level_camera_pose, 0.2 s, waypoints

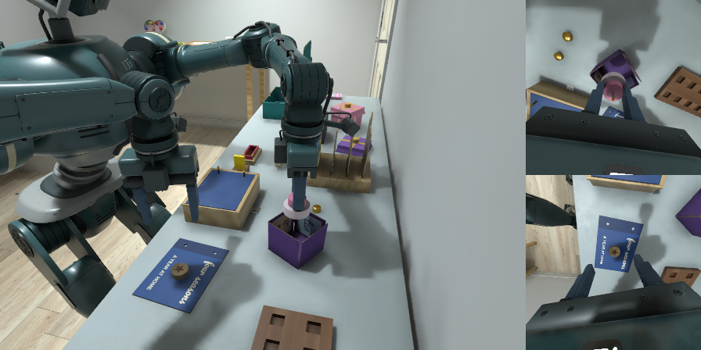R -164 342 449, 1 100 0, 100 -1 6, 70. L 60 343 500, -1 100 1, -5 1 -100, 32. Base. Camera 470, -1 51 86, 100 2 0
R459586362501600500600499506070 L515586375499600501495501400032 B500500500

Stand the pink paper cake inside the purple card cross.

L515587374499600500495500400031
